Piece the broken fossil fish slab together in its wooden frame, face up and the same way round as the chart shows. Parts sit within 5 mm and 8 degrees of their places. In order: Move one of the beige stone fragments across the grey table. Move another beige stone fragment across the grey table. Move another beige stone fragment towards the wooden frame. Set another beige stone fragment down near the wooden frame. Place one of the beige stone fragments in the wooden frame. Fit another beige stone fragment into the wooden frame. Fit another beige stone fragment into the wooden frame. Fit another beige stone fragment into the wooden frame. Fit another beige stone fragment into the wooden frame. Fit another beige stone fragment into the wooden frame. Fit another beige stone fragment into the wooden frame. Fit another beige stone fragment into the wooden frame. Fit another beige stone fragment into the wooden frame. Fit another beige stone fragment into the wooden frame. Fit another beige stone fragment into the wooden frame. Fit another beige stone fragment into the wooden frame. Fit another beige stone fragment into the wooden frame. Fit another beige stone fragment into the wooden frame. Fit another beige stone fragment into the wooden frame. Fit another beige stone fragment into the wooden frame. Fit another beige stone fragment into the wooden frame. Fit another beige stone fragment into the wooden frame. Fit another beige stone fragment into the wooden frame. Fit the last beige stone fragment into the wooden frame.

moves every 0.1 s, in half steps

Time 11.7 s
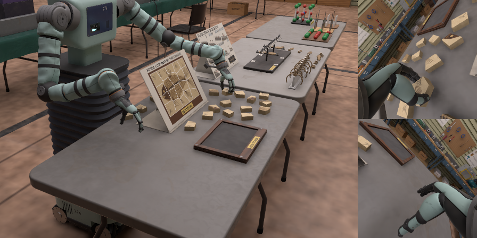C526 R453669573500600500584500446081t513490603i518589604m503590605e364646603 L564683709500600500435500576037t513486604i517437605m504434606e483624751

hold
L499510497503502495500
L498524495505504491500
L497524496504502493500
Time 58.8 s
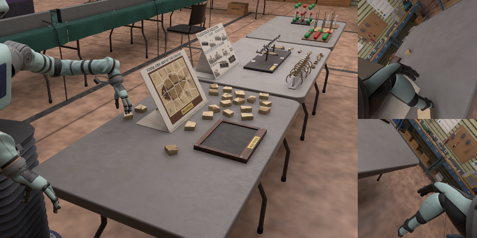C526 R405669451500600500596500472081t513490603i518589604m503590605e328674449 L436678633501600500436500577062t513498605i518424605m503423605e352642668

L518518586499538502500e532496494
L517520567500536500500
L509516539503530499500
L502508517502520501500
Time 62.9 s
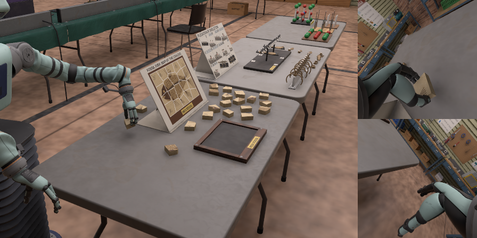C526 R405669451500600500596500472081t513490603i518589604m503590605e328674449 L449679601499600500446499584040t513489604i517435605m503437605e376646656

L557496408499490497500
L560500407499490497500
L559506409501490498500
L550512420501492498500
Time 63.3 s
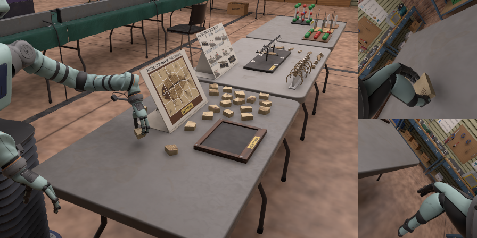C526 R405669451500600500596500472081t513490603i518589604m503590605e328674449 L461680584499600500440500580040t513489604i517435605m503437605e390649640

L539514437499492497500
L523510460499492497500
L509504482
L503500495501498498500
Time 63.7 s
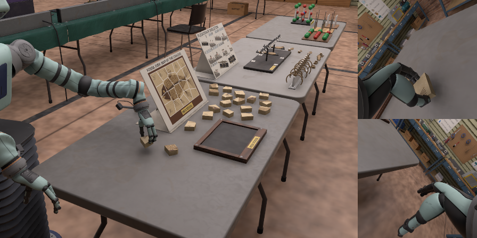C526 R405669451500600500596500472081t513490603i518589604m503590605e328674449 L468683572499600500436500577040t513489604i517435605m503437605e395650631

hold
hold
hold
L504508502495502506500
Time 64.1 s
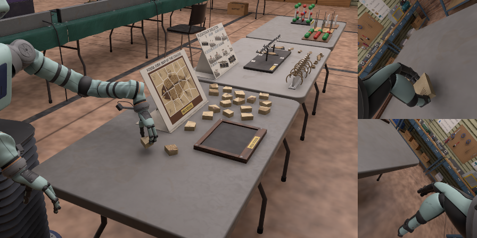C526 R405669451500600500596500472081t513490603i518589604m503590605e328674449 L469684571499600500436500577040t513489604i517435605m503437605e395651631

L510520503489502512500
L508522502493502510500
L501520503
L497514501
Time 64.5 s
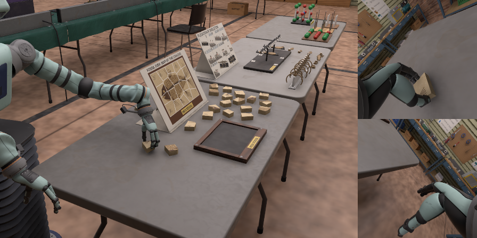C526 R405669451500600500596500472081t513490603i518589604m503590605e328674449 L470689572493600496437499577040t513489604i517435605m503437605e396651628

L497508501t501487498i500510498m500504499
Lt500496500i500503500m500501500
Lt500501500i500499500m500499500
Lt500501500i500498500m500498500
Lt500501500i500498500m500498500
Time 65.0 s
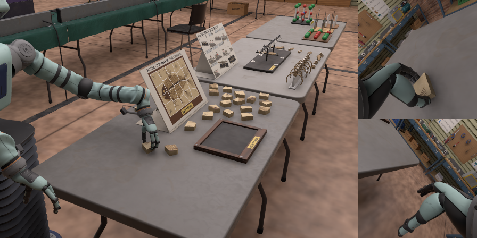C526 R405669451500600500596500472081t513490603i518589604m503590605e328674449 L470690572494600496437499577044t513491604i517433605m503435605e396652628

Lt500502500i500498500m500497500
Lt500505500i500494500m500493500
Lt500507500i500492500m500491500
Lt500504500
hold
